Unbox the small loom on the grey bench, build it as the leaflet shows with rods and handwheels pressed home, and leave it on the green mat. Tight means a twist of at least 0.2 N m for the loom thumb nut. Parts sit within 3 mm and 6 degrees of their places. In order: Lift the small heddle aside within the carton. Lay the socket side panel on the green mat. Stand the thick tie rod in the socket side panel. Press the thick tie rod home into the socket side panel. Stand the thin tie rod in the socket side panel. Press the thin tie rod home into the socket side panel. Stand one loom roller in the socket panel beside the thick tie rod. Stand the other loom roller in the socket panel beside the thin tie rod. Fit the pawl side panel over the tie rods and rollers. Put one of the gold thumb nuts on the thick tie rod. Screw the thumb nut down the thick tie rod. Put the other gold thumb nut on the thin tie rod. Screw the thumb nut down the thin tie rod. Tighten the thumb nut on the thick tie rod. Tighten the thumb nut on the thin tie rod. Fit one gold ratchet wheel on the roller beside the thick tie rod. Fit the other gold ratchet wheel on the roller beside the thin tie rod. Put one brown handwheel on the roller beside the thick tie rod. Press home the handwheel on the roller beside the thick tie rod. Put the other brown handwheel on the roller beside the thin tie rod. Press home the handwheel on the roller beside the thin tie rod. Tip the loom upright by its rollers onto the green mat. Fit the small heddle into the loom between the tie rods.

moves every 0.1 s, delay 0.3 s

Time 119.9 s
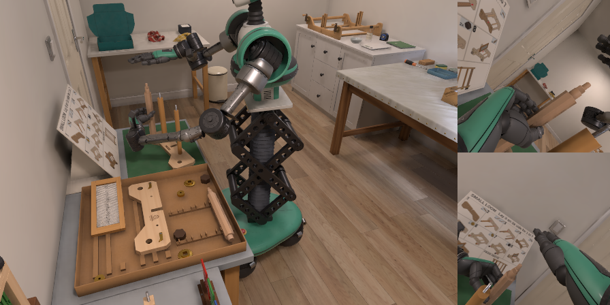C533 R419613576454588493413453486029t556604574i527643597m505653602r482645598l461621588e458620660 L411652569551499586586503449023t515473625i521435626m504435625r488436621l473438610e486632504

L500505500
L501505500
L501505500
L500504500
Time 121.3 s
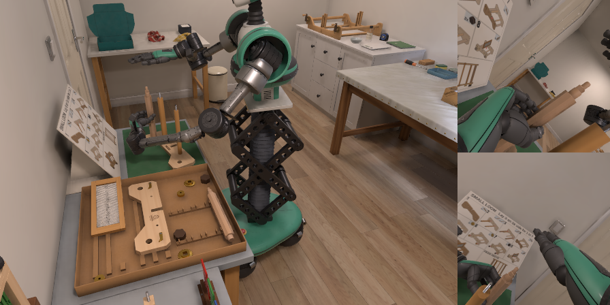C533 R419613577454588493413453486029t556604574i527643597m505653602r482645598l461621588e458620660 L411655569551499586586503449023t515473625i521435625m504435625r488436621l473438610e486632505

Lt500501500i500499500m500499500r500499500l500498500
Lt500501500i500498500m500498500r500498500l500497500
Lt500502500i500498500m500497500r500497500l500497500
Lt500506500i500494500m500494500r500493500l500492500
Li500493499m500494500r500493500l500489500
Ll500490500
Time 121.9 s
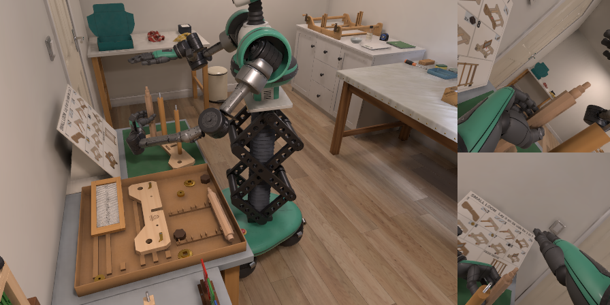C533 R419613577454588493413453486029t556604574i527643597m505653602r482645598l461621588e458620660 L411655569551499586586503449028t515476625i521432626m504433625r488434621l473436610e486632506

Li500498500m500498500r500497501
hold
hold
hold
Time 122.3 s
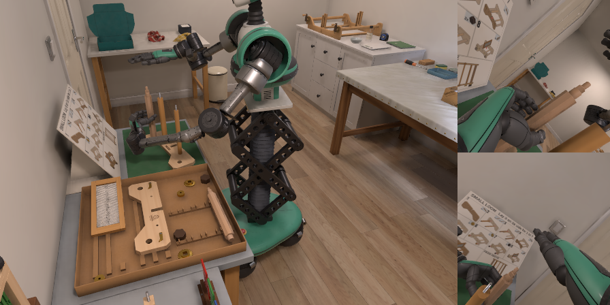C533 R419613577454588493413453486029t556604574i527643597m505653602r482645598l461621588e458620660 L411655569551499586586503449040t515481625i521426625m504426625r488426621l473424610e486632506

Lt500499500
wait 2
L494498490
L488496480
L482489471
L480480470
L486464478
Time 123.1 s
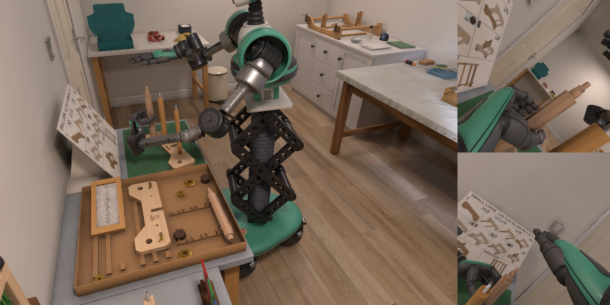C533 R419613577454588493413453486029t556604574i527643597m505653602r482645598l461621588e458620660 L409654567551499586586503449040t515480625i521426626m504426625r487425622l473423610e483631506

L494451490
L500445497e510491472
L501444500
L501448500
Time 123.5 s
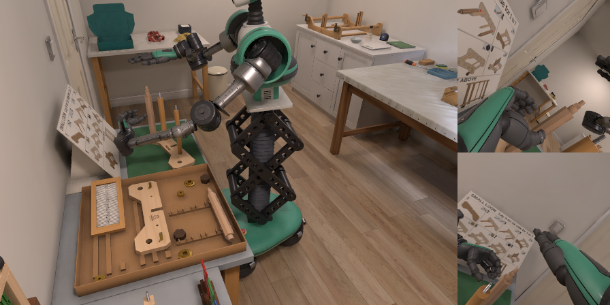C533 R419613577454588493413453486029t556604574i527643597m505653602r482645598l461621588e458620660 L403644557551499586586503449040t515480625i521426626m504426625r487425622l473423610e480625503

L500453501
L500463500
L500474500
L500487500
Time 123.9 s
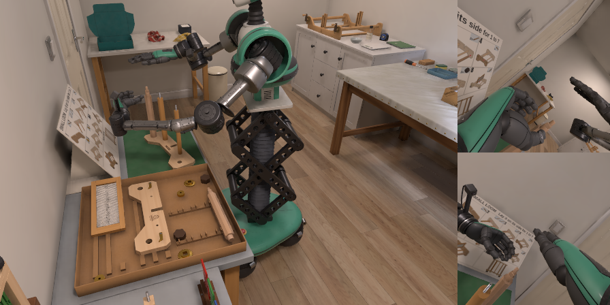C533 R419613576454588493413453486029t556604574i527643597m505653602r482645598l461621588e458620660 L403622556551499586586503449040t515480625i521426626m504426625r487425622l473423610e482621495

L500495500
hold
hold
B499500501
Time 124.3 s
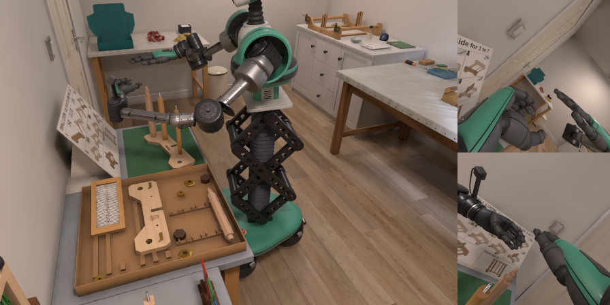C533 R419613577454588493413453486029t556604574i527643597m505653602r482645598l461621588e458620660 L403613556551499586586503449040t515480625i521426626m504426625r487425622l473423610e482619493

B492499511
B479496528
B465493547
B457491557
B456491557
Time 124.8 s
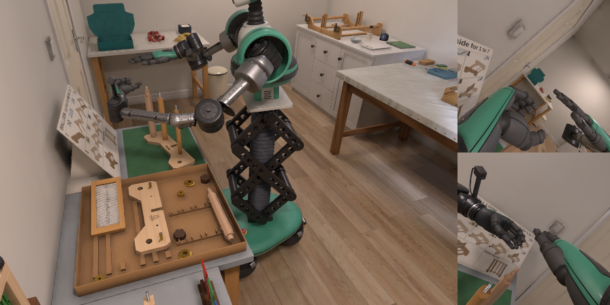C533 R420613575454589492413453484029t556604574i527643597m505653602r482645598l461621588e459620658 L404614554549499587587503451040t515480625i521426626m504426625r487425622l473423610e489619493

B463493547
B477496530
hold
hold
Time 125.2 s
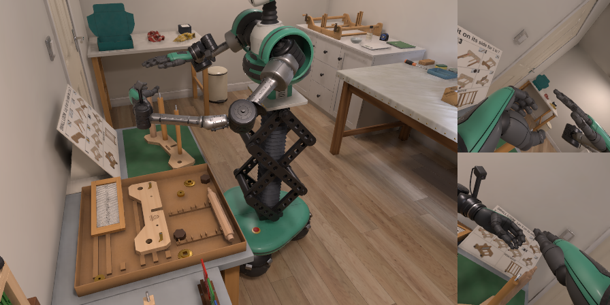C533 R442612564455588485417453471029t556604574i527643597m505653602r482645598l461621588e466620652 L430612541536499593593503464040t515480625i521426626m504426625r487425622l473423610e521619493

hold
hold
hold
hold
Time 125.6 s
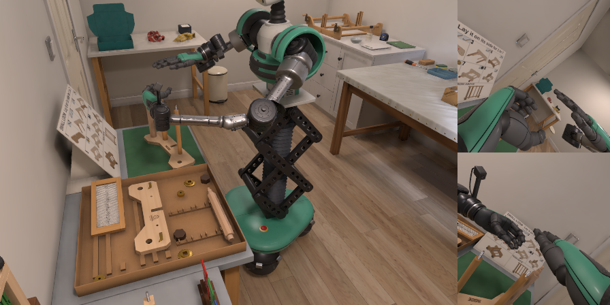C533 R445613562456588483417453469029t556604574i527643597m505653602r482645598l461621588e466620651 L433613538532499595595503468040t515480625i521426626m504426625r487425622l473423610e524619493

hold
hold
hold
hold
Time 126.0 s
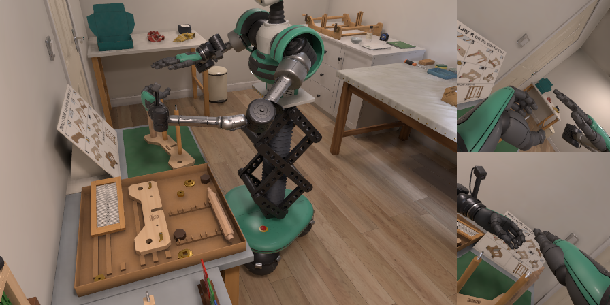C533 R446612562456588483418453469029t556604574i527643597m505653602r482645598l461621588e466620651 L434613539532499595595503468040t515480625i521426626m504426625r487425622l473423610e524619493

L506503491497499500500t500497500i500503500m500502500r500503500
L511506481493499499500t500495499m500501500l500503500
L515510470488498498500t501487497i500507498m500503499
L517512465485497497500t499500500i500501500m500502500
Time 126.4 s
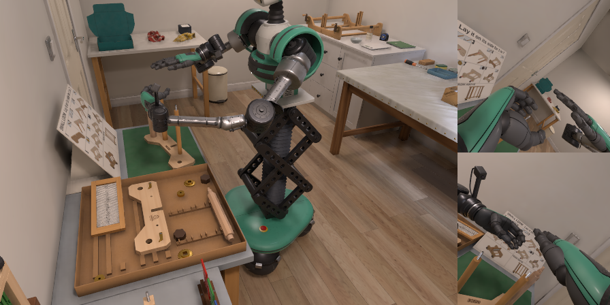C533 R445613562456588483417453469029t556604574i527643597m505653602r482645598l461621588e466620651 L433613538532499595595503468040t515480625i521426626m504426625r488425622l473423610e525619493

L519514462483497497500
L520514461482497497500t499506501m500500501
L521514461481497497500e522481481
L521514461481497497500e522481482
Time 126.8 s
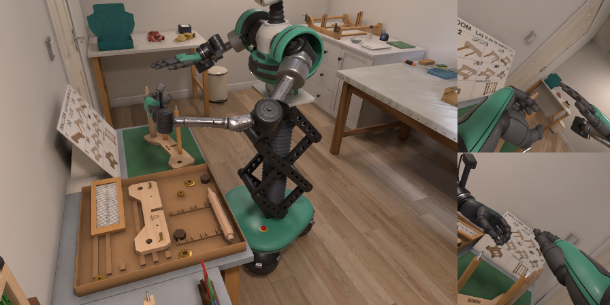C533 R445613562456588483418453469029t556604574i527643597m505653602r482645598l461621588e466620651 L439618526529514595596494472030t515474624i521430625m504429625r488428622l472426610e533615485

L520515460481497497500e521482485
L520515461481497497500
L520514461481497497500
L520515461481497497500
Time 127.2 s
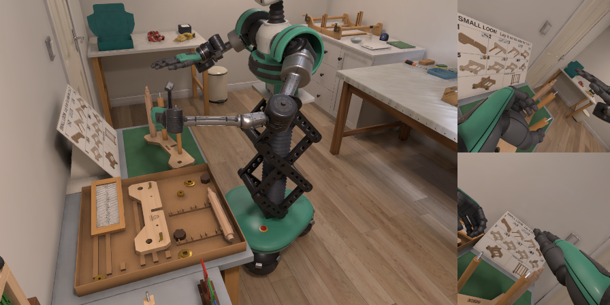C533 R445613562456588483418453469029t556604574i527643597m505653602r482645598l461621588e466620651 L448625510526537589596484479034t515478624i521429626m504429626r488428622l472426610e542608478

L520515461481497497500
L520514462481497497500
L519514462481497497500
L519515462481497497500
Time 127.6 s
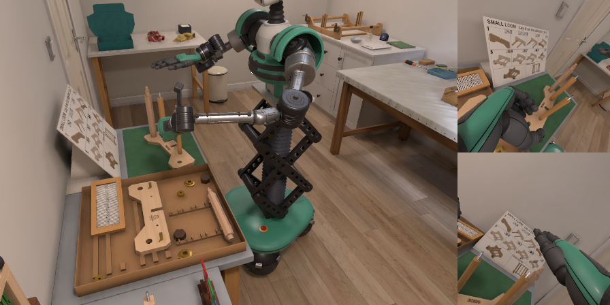C533 R445613562456588483418453469029t556604574i527643597m505653602r482645598l461621588e466620651 L456632493524558578596475489034t515478624i521429626m504429626r488428622l472426610e549602474

L520515462481497497500
L520515462481497497500
L520515462481496497500
L519516462481496497500
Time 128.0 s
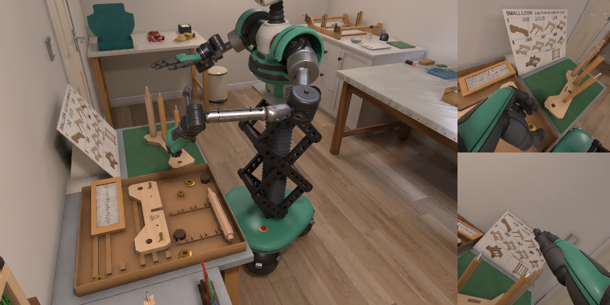C533 R445613562456588483418453469029t556604574i527643597m505653602r482645598l461621588e466620651 L464639477524576561595470501034t515478624i521429626m504429626r488428622l472426610e556598472

L519516463481497497500
L519516463481497497500
L520516462481497497500
L520518463482497497500
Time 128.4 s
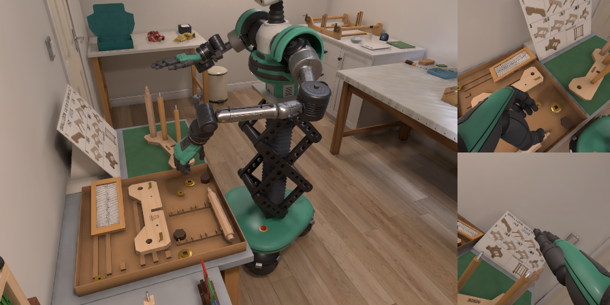C533 R445613562456588483418453469029t556604574i527643597m505653602r482645598l461621588e466620651 L472646460525588540593467514034t515478624i521429626m504429626r488428622l472426610e563595471

L519522470484497498500
L517526479488498498500
L513526491493499499500
L508521498
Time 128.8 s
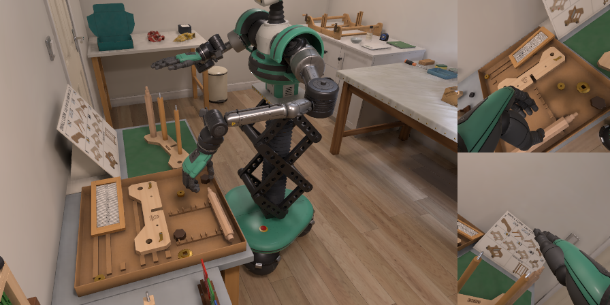C533 R445613562456588483418453469029t556604574i527643597m505653602r482645598l461621588e466620651 L480653444527595518591469527034t515478624i521429626m504429626r488428622l472426610e568593471

L503511501498500500500
L501504501
hold
hold
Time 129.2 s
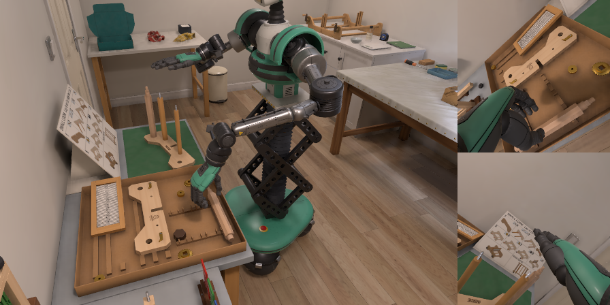C533 R445613562456588483418453469029t556604574i527643597m505653602r482645598l461621588e466620651 L485663440528595510590470531034t515478624i521429626m504429626r488428622l472426610e570593471

L502507501501499500500
L505516503
L507524504
L508525504
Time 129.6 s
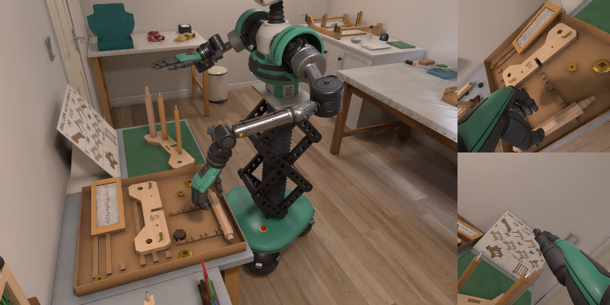C533 R445613562456588483418453469029t556604574i527643597m505653602r482645598l461621588e466620651 L485663440528595509590470531034t515478624i521429626m504429626r488428622l472426610e570593471

L508524503
L507521502
L505515502
L503510502
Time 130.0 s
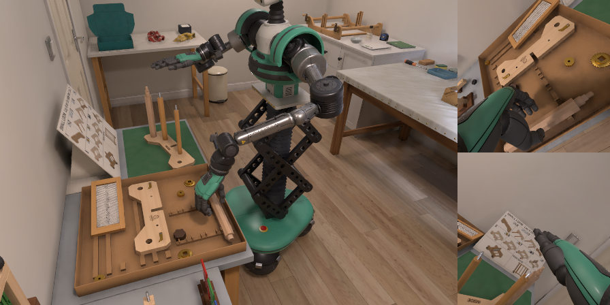C533 R445613562456588483418453469029t556604574i527643597m505653602r482645598l461621588e466620651 L488673441529595510590470531034t515478624i521429626m504429626r488428622l472426610e571594471

hold
hold
hold
Lt500495500i500506500m500506500r500505500l500504500
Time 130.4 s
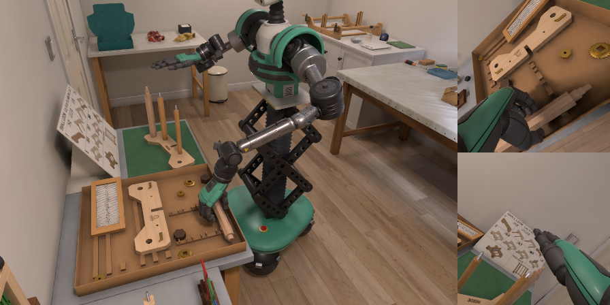C533 R445613562456588483418453469029t556604574i527643597m505653602r482645598l461621588e466620651 L489679442529595510590470531034t515478624i521429626m504429626r488428622l472426610e572595472

hold
Lt500495500i500506500m500506500r500505500l500504500
L500500500t501496499i500503499m500501499r500507500l500507500
Lt502486496i500507498m500503498
Lt502476492i499511496m500506497r500503499
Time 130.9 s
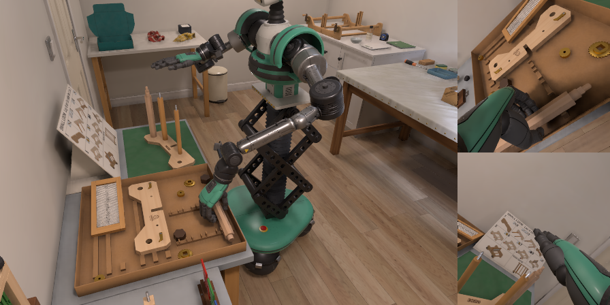C533 R445613562456588483418453469029t556604574i527643597m505653602r482645598l461621588e466620651 L489679442528595510590470531028t515476625i521433626m504433626r488432622l472430610e572595472

Lt502474492i499513496r500505498
Lm500507498l500502499
Li500514496
Lr501505498l500501500
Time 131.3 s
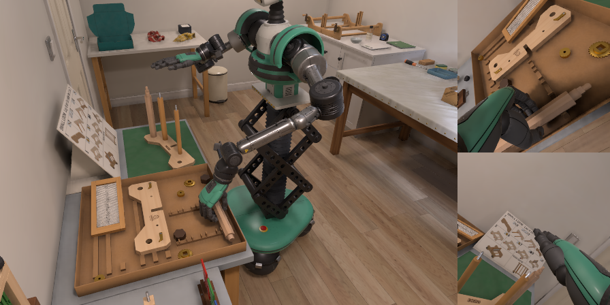C533 R445613562456588483418453469029t556604574i527643597m505653602r482645598l461621588e466620651 L489679442528595510590470531025t515473624i521434625m504434625r487435622l472436610e571595472

hold
R497503498500501500500 L500493500
R490508493500503500500 L500482500
R483515488500506500500 L499468501503500501500
R476521483500508500500 L497457504507500502500
R473524481500509500500 L493457511512501503500
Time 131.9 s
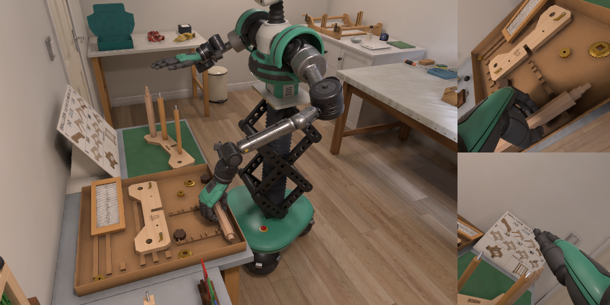C533 R444613561456588484417453469029t556604574i527643597m505653602r482645598l461621588e466621650 L489677442529595510590470531024t515473624i521434625m504434625r487435622l472438609e572594471

R472523481500509500500 L487466519517502503500
R476520484500509501500 L483477526520503504500e490503499
R482515488500506501500e501499487 L480484530520502504500
R489509492499504500500e500498493 L480486531520502505500
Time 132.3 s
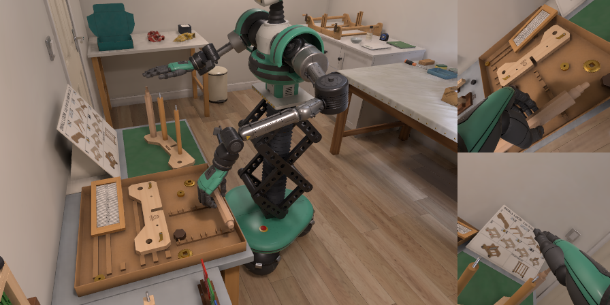C533 R435622555455589489414454479029t556604574i527643597m505653602r482645598l461621588e468622643 L487662446525595520591470527024t515473624i521434626m504434625r487435621l472438609e573591471

R495503497 L481488532520502505500
R499501500 L481488532520502505500
L481488532519502504500
L480488532519502504500
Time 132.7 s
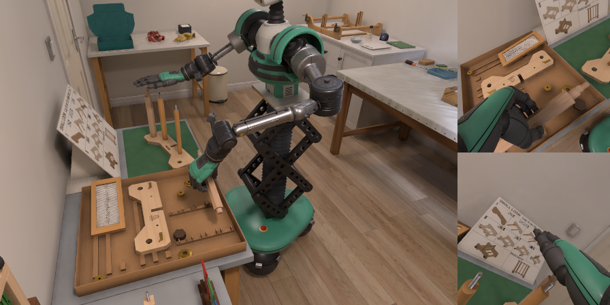C533 R428628550454589493413454486029t556604574i527643597m505653602r482645598l461621588e468622639 L479655458521587545594470515024t515473624i521434626m504434625r487435621l472438609e568593471

L480488532520502504500
L481488531520502505500
L481489532520502505500
L480489532520502505500
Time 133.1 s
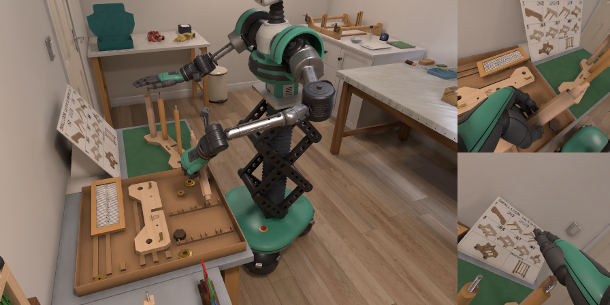C533 R428628550454589493413453486029t556604574i527643597m505653602r482645598l461621588e468622639 L471650472517572567596473504024t515473624i521434626m504434625r487435621l472438609e562599472

L480489532520502504500t500476492r500503499
L480489532519502504500
L480489533519502505500
L480489533520502505500e484516510
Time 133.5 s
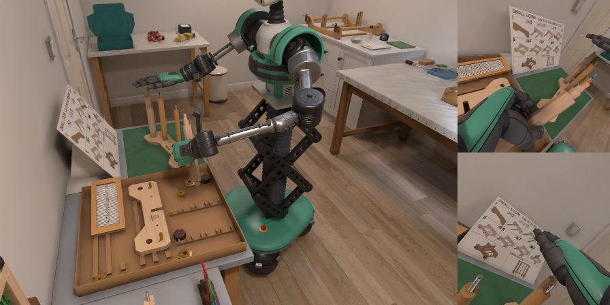C533 R428628550454588493413453486029t556604574i527643597m505653602r482645598l461621588e468622639 L463644486516552584598480494024t515473624i521434626m504434625r487435621l472438609e555605474

L480489534520502505500e482518511
L479490534520502504500e481524517
L479492536520502504500e480531522
L482503530517501504500e480532527
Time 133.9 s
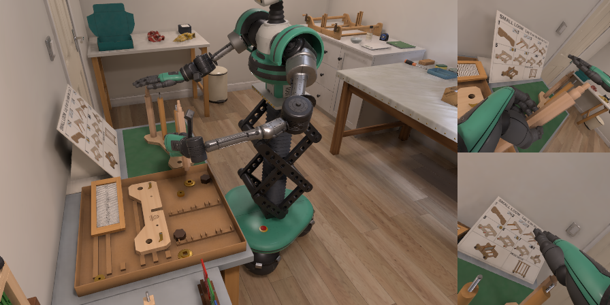C533 R428628550454589493413453486029t556604574i527643597m505653602r482645598l461621588e468622639 L455639500516528595598489487024t515473624i521434626m504434625r487435622l472438609e548612478

L488521521512500503500e481530528
L494530511507500502500e484520523
L498528505e488511514
L499516500
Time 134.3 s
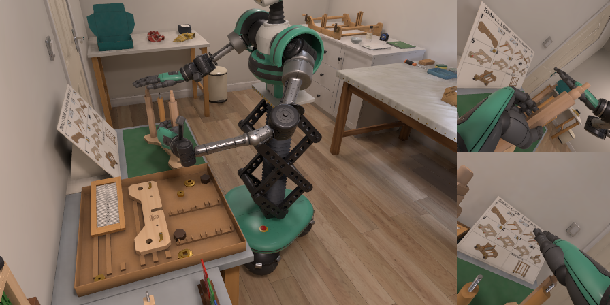C533 R428628550454589492413453486029t556604574i527643597m505653602r482645598l461621588e468622639 L447638513517505598598498483024t515473624i521434626m504434625r487435622l472438609e540625488

L500507500
hold
hold
hold
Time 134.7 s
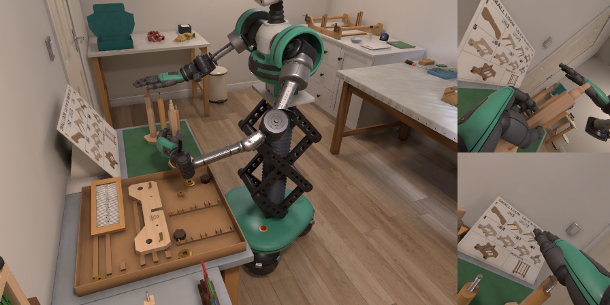C533 R428628550454589493413453486029t556604574i527643597m505653602r482645598l461621588e468622639 L446647515517500598598500483024t515473624i521434626m504434625r487435622l472438609e536628492

hold
L502501500
L504503501
L505503502
L504503503
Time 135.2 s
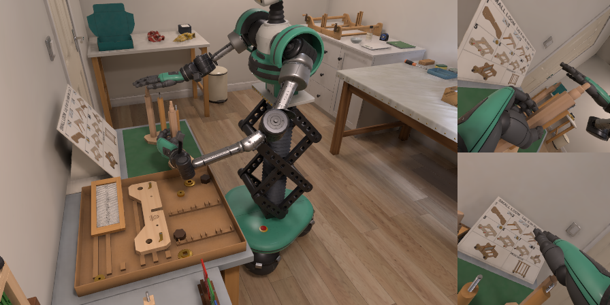C533 R428628550454589493413453486029t556604574i527643597m505653602r482645598l461621588e468622639 L446648515517501598598500483024t515473624i521434626m504434625r487435622l472438609e537628492

hold
hold
L500499500
hold
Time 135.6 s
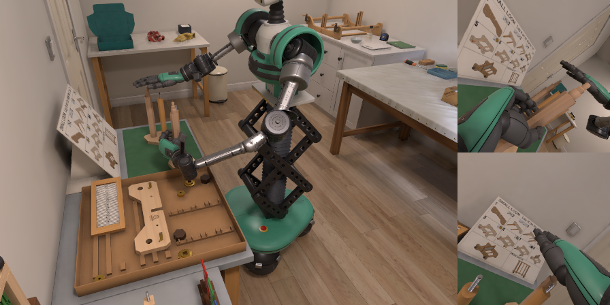C533 R428628550454589492413453486029t556604574i527643597m505653602r482645598l461621588e468622639 L447649516517501599599500483024t515473624i521434626m504434625r487435622l472438609e538628492

hold
L501501500
L501504501
L500506501
L500505501
L500505500
L500505500
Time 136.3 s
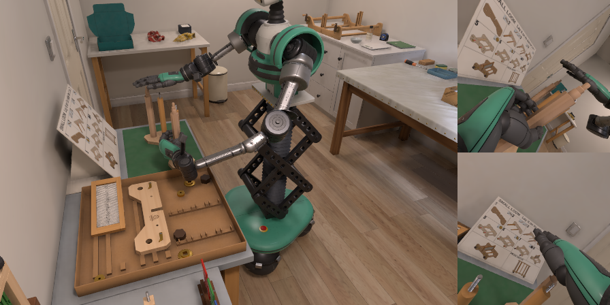C533 R428628550454589493413453486029t556604574i527643597m505653602r482645598l461621588e468622639 L448650516517501598598500483024t515473624i521434626m504434625r487435622l472438609e538629493

L500505500
L500505500
L501505500
L500505500
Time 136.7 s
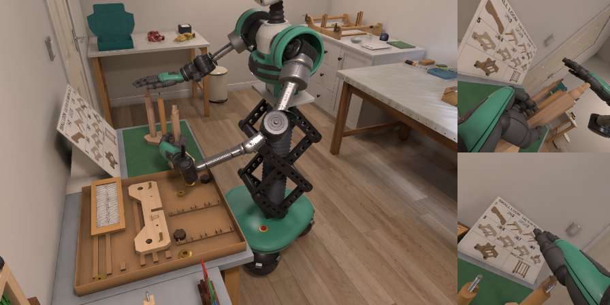C533 R428628550454589493413453486029t556604574i527643597m505653602r482645598l461621588e468622639 L447653516517501599599500483024t515473624i521434626m504434625r487435622l472438609e537629494

L500505500
L500505501
L500499500500500500500
L500499500
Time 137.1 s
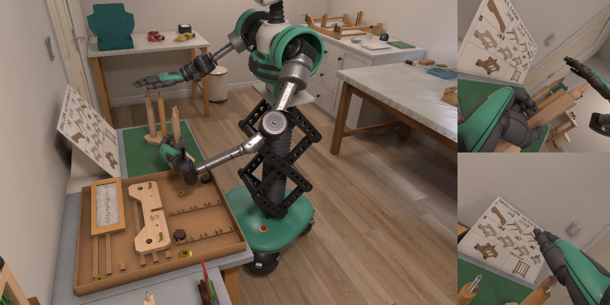C533 R428628550454588492413453486029t556604574i527643597m505653602r482645598l461621588e468622639 L447654516517501598598500483024t515473624i521434626m504434625r487435622l472438609e536629495

hold
hold
hold
hold
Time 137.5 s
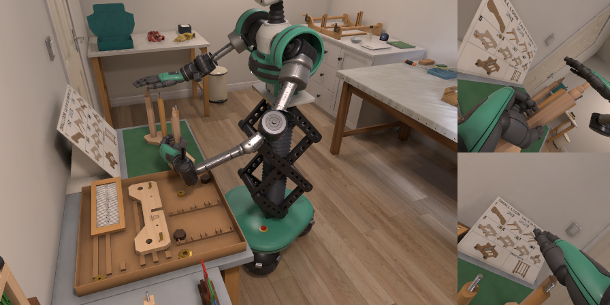C533 R428628550454589493413453486029t556604574i527643597m505653602r482645598l461621588e468622639 L447654516517501598598501483024t515473624i521434626m504434625r487435621l472438609e536630494

Lt500480494i499512496m501506498
Lt500491498i499505499m500502499r500501500
L501500501t500501500i500499500m500499500r500499500
Lt500501500r500499500l500499500
Lt500501500i500498500m500498500r500498500l500497500
Lt500502500i500498500m500498500r500498500l500496500
